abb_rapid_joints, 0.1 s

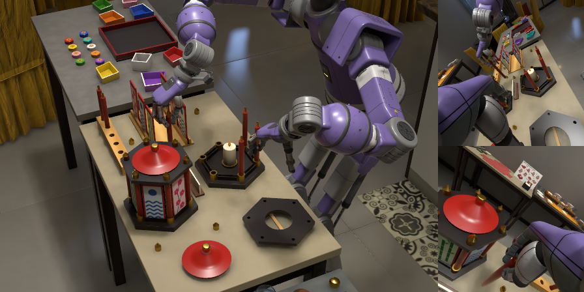R joints 128 15 -110 91 63 -66 85, 588 20 167, 2 -1 -100, 100 1 2, 8, tips 15 33 124, 24 55 125, 6 57 125, -10 43 56. L joints 51 67 2 100 104 -99 -48, 415 364 223, 0 0 -100, -36 93 0, 96, tips 15 12 123, 21 -106 124, 4 -106 125, -13 -107 122. Torso joints 445. Base. Camera 1036 1502 1270, -30 -73 -61, -92 39 -2
T_ROB_R: MoveAbsJ [128.0,15.4,-110.1,90.9,63.4,-65.8,85.0], vmax, fine, tool0;
T_ROB_R: g_MoveTo 7.7;
T_ROB_R: Set_thumb [15.5,33.2,123.9];
T_ROB_R: Set_index [23.9,55.2,125.3];
T_ROB_R: Set_middle [6.1,56.5,125.5];
T_ROB_R: Set_ring [-9.9,42.8,55.8];
T_ROB_L: MoveAbsJ [50.7,67.0,2.1,99.6,103.5,-99.1,-48.3], vmax, fine, tool0;
T_ROB_L: g_MoveTo 96.0;
T_ROB_L: Set_thumb [15.0,12.0,123.1];
T_ROB_L: Set_index [21.1,-105.7,124.2];
T_ROB_L: Set_middle [4.0,-106.2,125.3];
T_ROB_L: Set_ring [-12.5,-106.9,121.5];
Set_torso [445.4];
Set_base [0.0,0.0,0.0];

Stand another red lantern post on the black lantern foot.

T_ROB_R: MoveAbsJ [128.6,11.2,-109.6,95.8,62.8,-70.2,93.0], vmax, fine, tool0;
T_ROB_R: g_MoveTo 0.0;
T_ROB_R: Set_thumb [15.5,44.7,120.4];
T_ROB_R: Set_index [22.6,49.7,123.4];
T_ROB_R: Set_middle [6.2,49.6,122.5];
T_ROB_R: Set_ring [-9.8,42.1,56.3];
T_ROB_L: MoveAbsJ [50.1,66.9,2.1,99.5,103.3,-98.9,-48.6], vmax, fine, tool0;
Set_torso [447.3];
Set_base [-0.1,0.0,0.0];
